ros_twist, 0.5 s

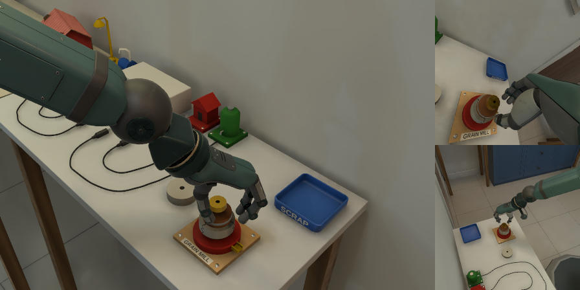R 647 -27 87, 0 0 -100, 100 -7 0, 34, tips 15 21 124, 24 70 125, 6 70 125. Base. Camera 510 -467 577, 21 76 -61, 97 -25 2

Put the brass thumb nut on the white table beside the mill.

twist: {linear: {x: -0.010, y: 0.056, z: 0.003}, angular: {x: 0.00, y: 0.01, z: 0.08}}
gripper: {position: 0.028}
thumb: {thumb_x: 0.004, thumb_y: 0.007, thumb_z: -0.001}
index: {index_x: 0.000, index_y: -0.002, index_z: -0.001}
middle: {middle_x: 0.000, middle_y: -0.003, middle_z: -0.001}
cmd_vel: {linear: {x: 0.000, y: 0.000}, angular: {z: 0.000}}
